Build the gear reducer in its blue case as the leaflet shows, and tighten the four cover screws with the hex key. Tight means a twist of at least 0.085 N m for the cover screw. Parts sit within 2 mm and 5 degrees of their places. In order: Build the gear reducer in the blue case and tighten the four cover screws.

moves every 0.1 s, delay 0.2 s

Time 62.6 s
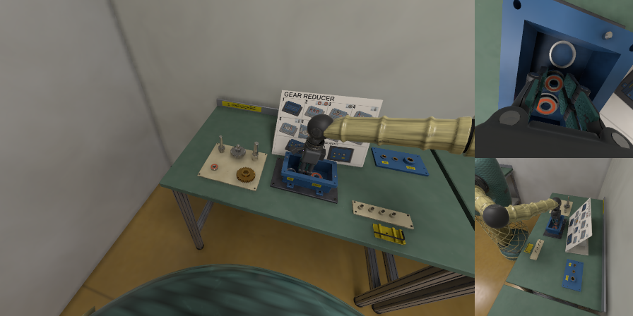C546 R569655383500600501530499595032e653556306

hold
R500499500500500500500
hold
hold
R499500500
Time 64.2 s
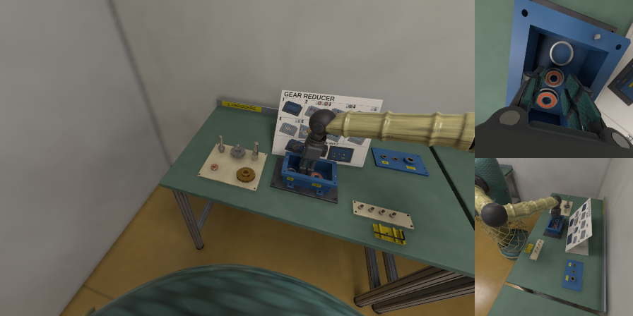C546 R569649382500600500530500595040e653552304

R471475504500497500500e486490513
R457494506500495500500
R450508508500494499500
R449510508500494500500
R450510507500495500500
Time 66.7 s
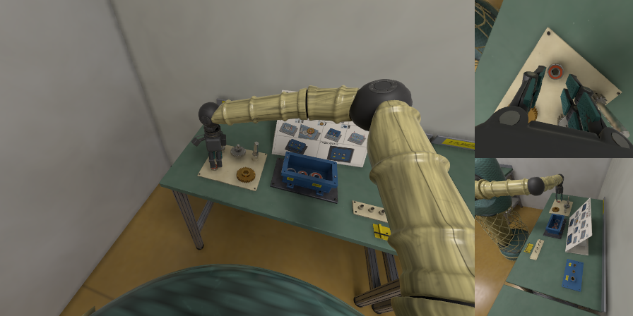C546 R475652395500600500495500600040e581557348

R500516500
R501510500
R500503500
R500500500
hold
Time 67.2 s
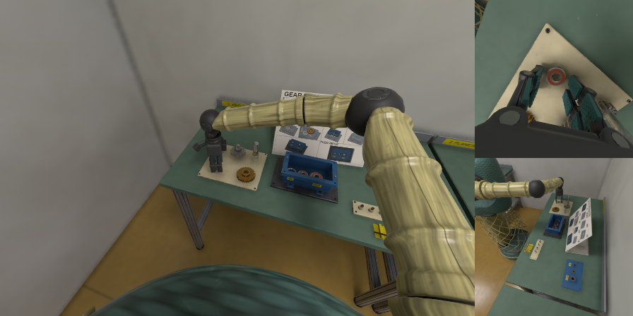C546 R475660395500600500495500600048e580562349

R500500500501500500475
hold
R500499500500500500500
hold
hold
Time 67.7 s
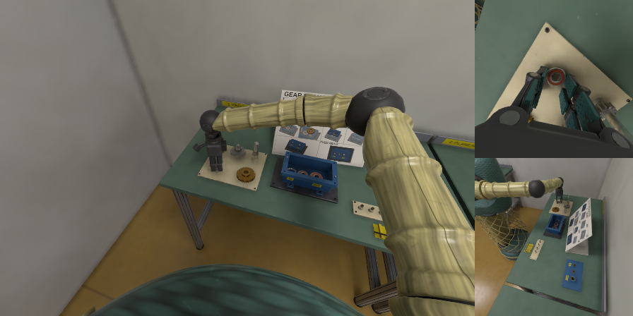C546 R475660395500600501495499600034e580562349

R500500499
hold
hold
hold
R505486499
R512474498500501500500
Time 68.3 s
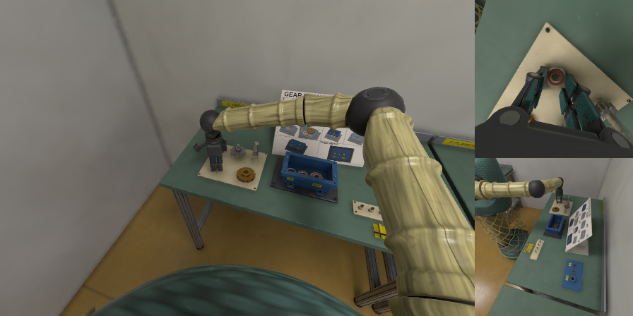C546 R475660395500600501495499600034e581562349

R527472496500503500500
R542478495500506500500
R550483494499507500500
R552486493499506500500
R552488493499506500500
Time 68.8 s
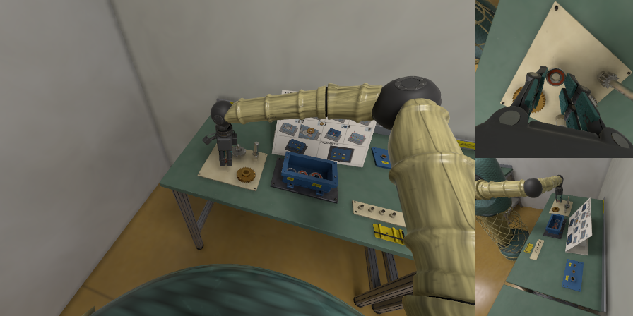C546 R489649394500600501501499600034e592555345

R552488493499506500500
R552488493499507500500
R553488493500507499500e543494475
R553487493500506499500e541495474
R552487493499506500500
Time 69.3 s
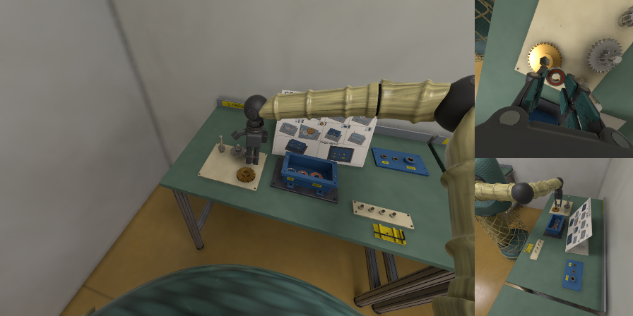C546 R517642390499600501513499599034e616548334

R552488493499506500500
R552489493500507500500
R551490493500507500500
R550494494499506499500
R538509495499504499500
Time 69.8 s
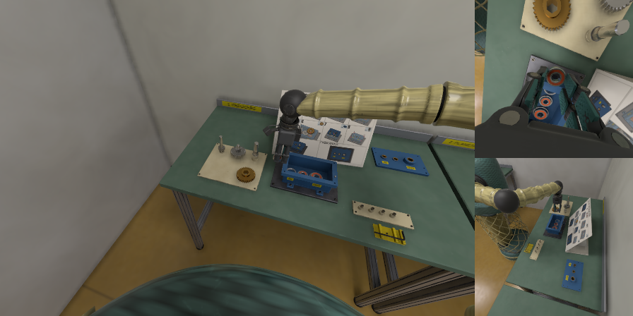C546 R545636387499600501524499597034e638545318

R524523497500503499500
R511533499e505517500
R503533501e500518505
R500529500500500500500e498515506
R499521500e499512504
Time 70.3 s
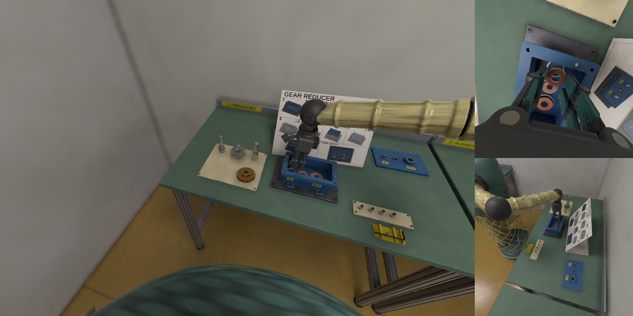C546 R560645385500600501530500595034e648549309

R499511499
hold
hold
R499500500
hold
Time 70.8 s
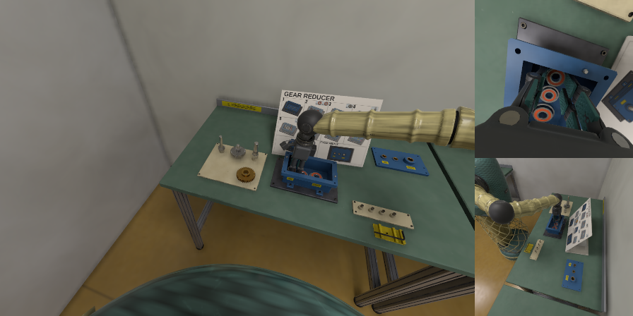C546 R560653385500600501530499595034e647554311

R500500500
R500500500
R500502500
R499505500499500500500
R499506501
R500506501
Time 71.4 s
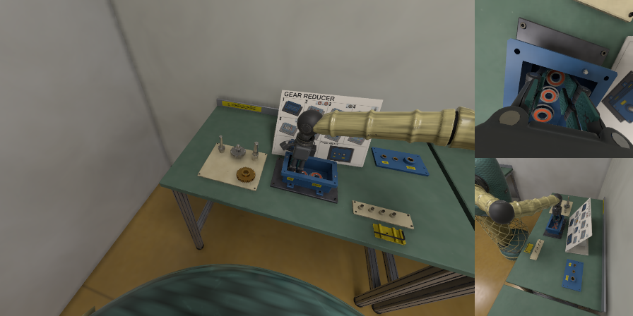C546 R560653385500600501530499595034e647554311

R500505500
R500505500
hold
hold
R500500500
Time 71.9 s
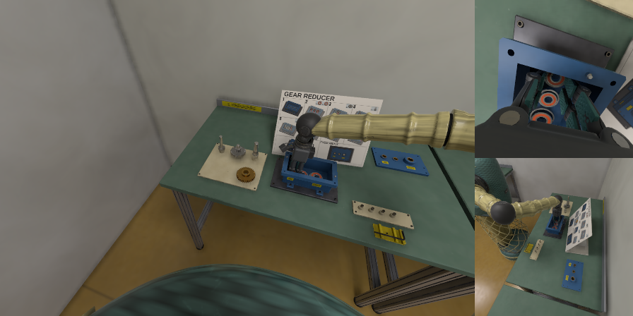C546 R560656385499600500530500595034e647556312

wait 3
R499500500500500500510
R499500500500500500506
hold
hold
R500496500
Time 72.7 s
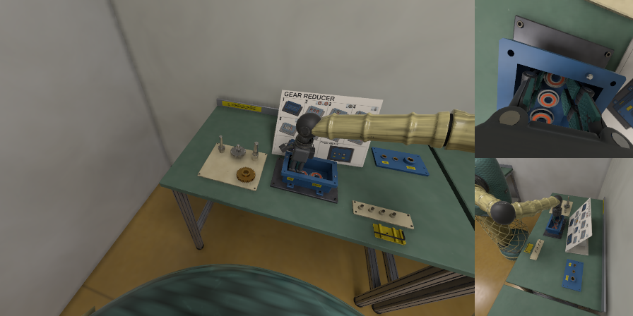C546 R560656385499600500530500595040e647556312

R500486500
R500474500
R499464499
R496460501501502499500
R488461506503505500500
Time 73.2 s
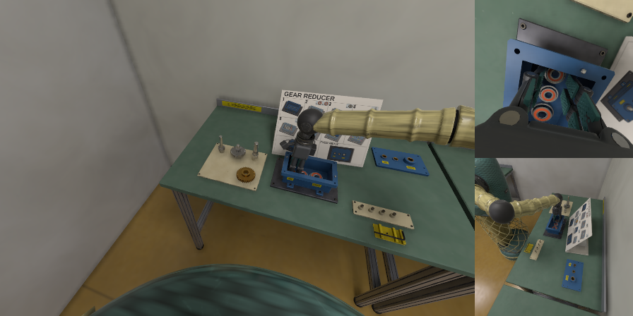C546 R560650385499600500530500595040e647553311

R477468512506511501500
R466481519511519502500e483489513
R458492524515525503500e479493518
R454497525516526505500e475494521
R453497525516525507500e473496522
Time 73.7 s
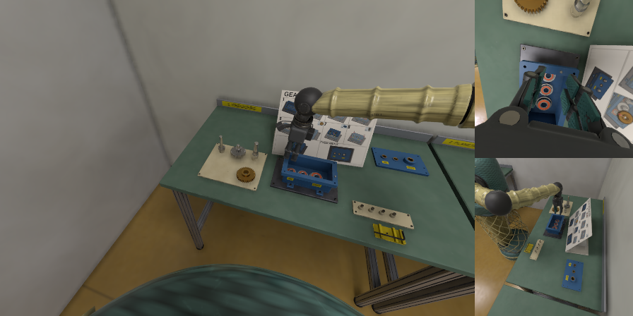C546 R551633390499599510546491589040e643543312

R454497524516524509500e472499522
R454497524516524510500e472502522
R454497525516524511500e472506522
R454497525516523513500e472511522
R454497525516522514500e471514522
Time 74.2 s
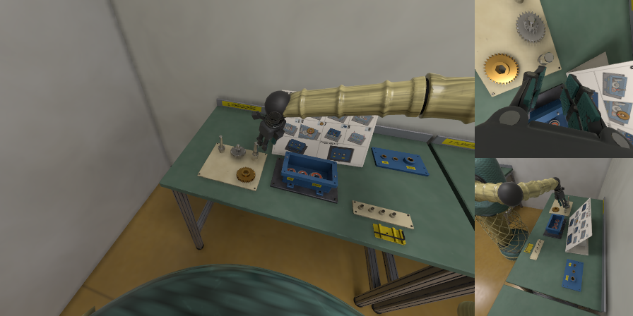C546 R527631403498593538582480553040e628541324

R456500524516521515500e471520522
R461508521514518514500e475526520
R470515516511514512500e479530517
R483518509507507507500
R494516503
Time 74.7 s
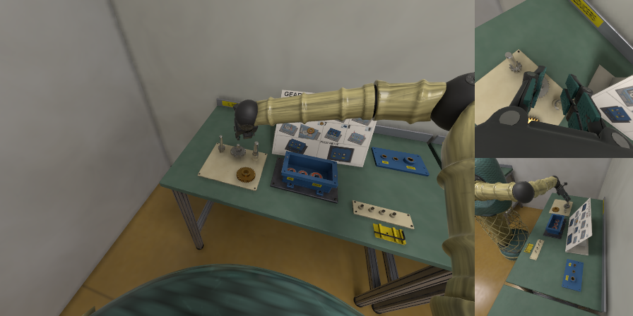C546 R504631416496579561599495513040e613550336

R500509501501500500500
hold
hold
hold
R499507499
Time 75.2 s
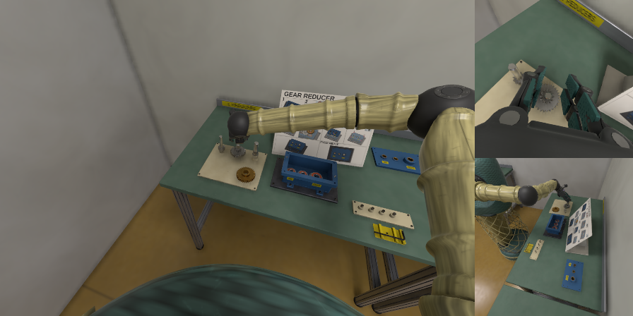C546 R499637418496575566600500506040e609556339

R499514498
R499518498
R500517499
R500510500
R500503500
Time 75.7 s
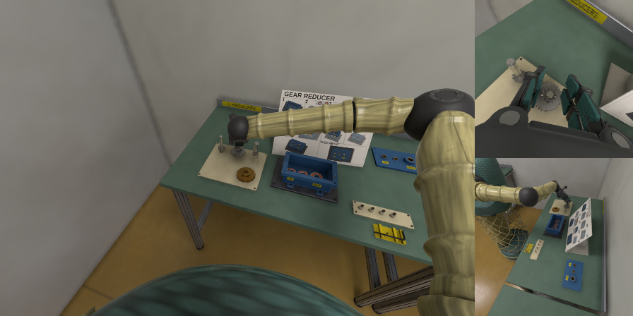C546 R499642418496575566600500506040e609559340

hold
hold
R500500500500500500460
hold
hold
hold
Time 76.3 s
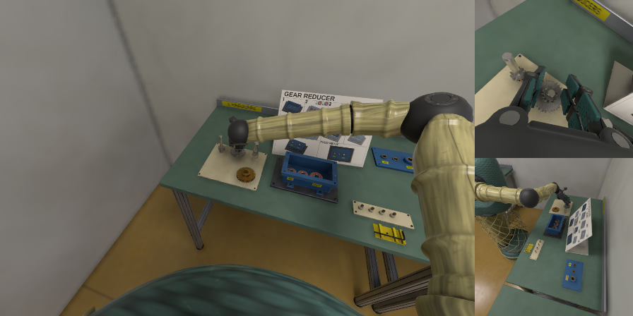C546 R499645418496575566600500506039e608561340

hold
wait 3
R499496500
R499490500
R499479500
R500469499
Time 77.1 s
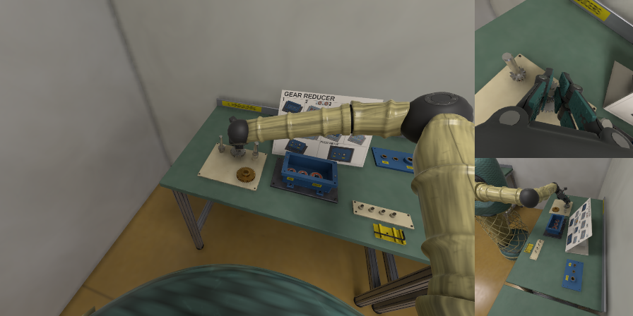C546 R499644418496575566600500507014e608561340

R500455498
R502448497
R511448494
R524457488501499500500
R537474482501498501500
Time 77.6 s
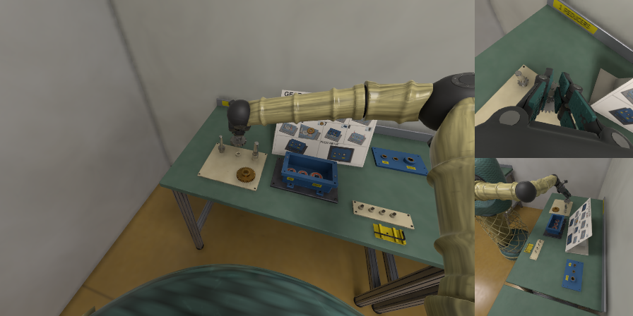C546 R500624417496575566600500507014e610550337

R547491477500498500500e546498471
R550500476499498500500
R550501476500498500500
R549500475500498500500
R549500474500498500500
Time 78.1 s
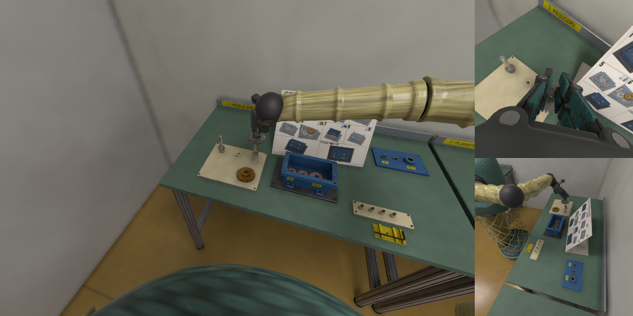C546 R521616407493575566599500510014e630543323

R550501475499498500500
R550501475499498499500
R549501475500498500500e540508452
R548502475500498500500e538511450
R547507477500498500500e534513451
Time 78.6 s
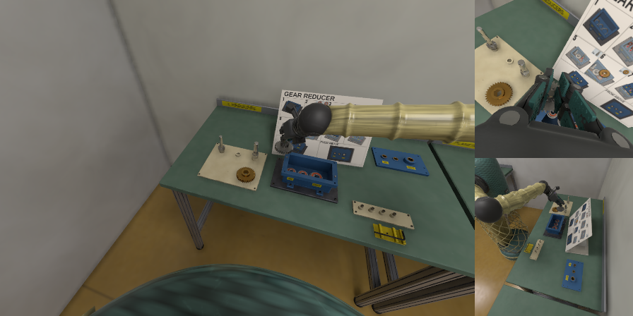C546 R548617394491575566599500514014e654544301

R541513480499498500500
R526520486
R512524493
R503528498500500499500
R500528499
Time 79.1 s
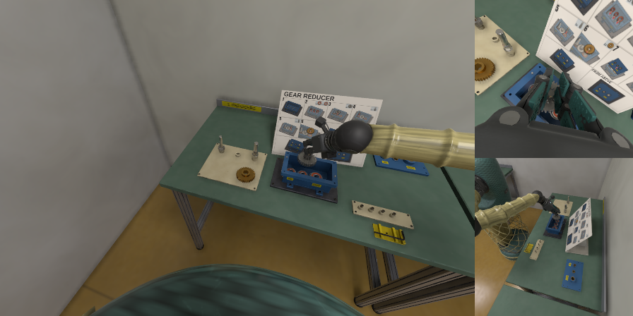C546 R568624384488575565599501517014e669552278

R500522499
R500516499
R500508499
hold
hold
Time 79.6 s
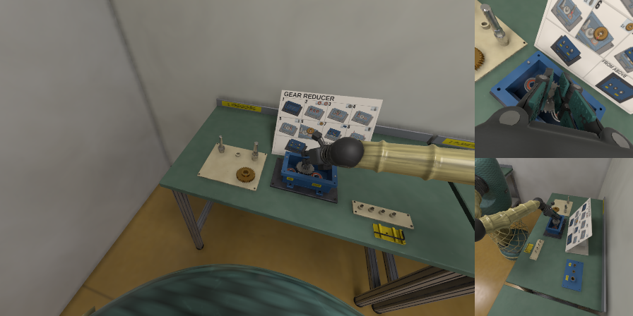C546 R568637384488575565599500517014e670558280

hold
hold
hold
R498497499
hold
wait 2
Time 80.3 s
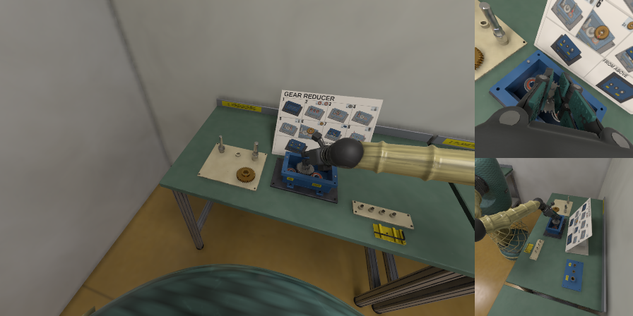C546 R568637384488575565599500517014e670558280

R500499500
R500501499
R499503499
R499504499
R499504499
R499504499
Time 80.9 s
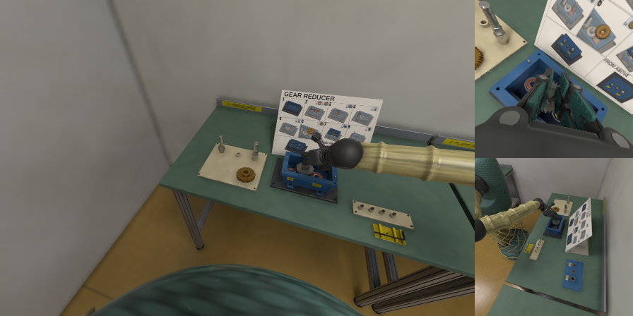C546 R568638384488575565599500517014e670559280

R500504499
R500504499
R499503499
R499501500
hold
